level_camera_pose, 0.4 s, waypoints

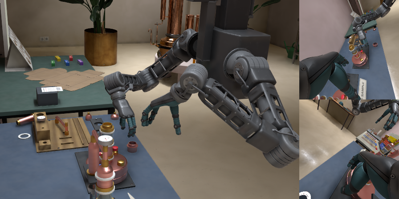R -64 700 1492, 1 100 0, 49 -1 -87, 64, tips 15 7 125, 24 87 126, 6 87 126, -10 40 66. L 71 518 1149, 0 100 1, 82 1 -58, 96, tips 15 12 123, 21 -106 124, 4 -106 125, -13 -107 122. Base. Camera 851, 2 35 94, 100 -5 0
R484675623501600500549499413064t500500500i500500500m500500500r500500500 L518630537500600501582501442096t500500500i500500500m500500500r500500500 B500500500

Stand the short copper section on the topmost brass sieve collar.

R490701652500600500549500413065 L518630537500600500582500442096
